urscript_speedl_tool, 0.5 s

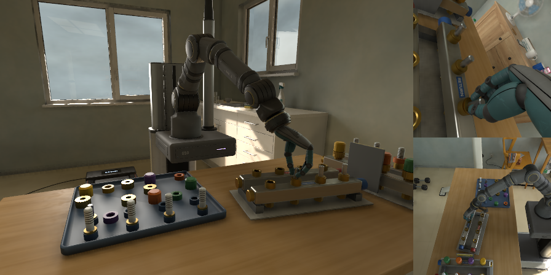R 223 210 572, -4 100 -5, 81 0 -59, 4, tips 13 30 105, 20 47 105, 5 45 106. Base. Camera 307, 0 21 98, 100 0 0

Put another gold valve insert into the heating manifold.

speedl(in_tool([0.000, -0.001, -0.006, 0.00, 0.00, 0.00]), a=5)
rq_move(233)
set_thumb([0.001, -0.024, 0.007])
set_index([0.002, 0.011, 0.004])
set_middle([0.000, 0.019, 0.007])
set_base([0.000, 0.000, 0.000])
